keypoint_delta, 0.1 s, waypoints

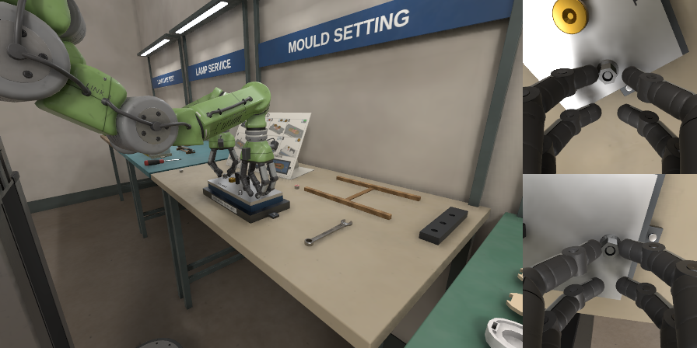R -17 254 674, 0 100 0, 77 0 -64, 12, tips 18 -13 147, 18 15 146, -18 13 146, -18 -13 146. L -146 253 883, 0 100 0, -100 0 -8, 18, tips 18 17 146, 18 -17 146, -18 -15 145, -18 15 145. Base. Camera 325, -1 29 96, 100 3 0

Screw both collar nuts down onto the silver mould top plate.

R497500504514499496487499504t500515493i500478490m500479490r500521490 L491500497503499478498499520t500501500i500499500m500497501r500502501 B500500500
